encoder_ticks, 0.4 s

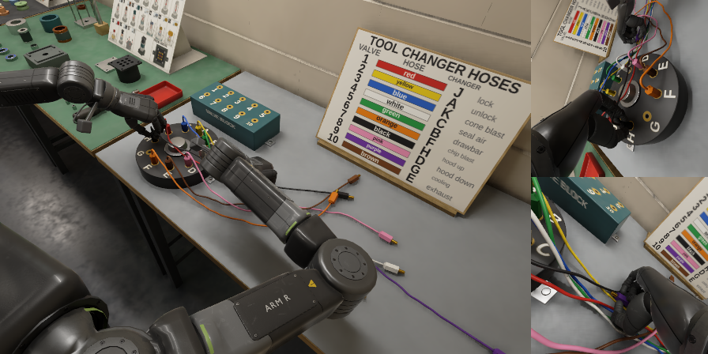R joints 77 31 -77 106 38 -91 80, 531 -95 -3, 1 0 -100, 99 -17 0, 4, tips 17 34 105, 18 63 106, 7 43 72, -10 40 64, -22 40 57. L joints 96 62 -90 112 79 -49 -8, 520 216 69, 28 13 -95, -54 84 -5, 8, tips 16 -32 124, 24 -55 125, 6 -56 126, -10 -43 56, -22 -41 51. Torso joints 234. Base. Camera 53 -390 645, 60 33 -73, 49 -87 0
2922,2400,1167,3257,2485,1015,2958,4,17,34,105,18,63,106,7,43,72,-10,40,64,-22,40,57,3146,2756,1022,3321,2941,1492,1952,8,16,-32,124,24,-55,125,6,-56,126,-10,-43,56,-22,-41,51,234,0,0,2048

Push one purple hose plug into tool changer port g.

2928,2398,1171,3259,2494,1007,2954,2,18,35,105,18,61,106,7,44,69,-10,41,61,-21,40,56,3145,2757,1023,3322,2940,1492,1952,0,16,-40,122,23,-56,124,6,-55,123,-10,-41,59,-21,-41,51,234,0,0,2048
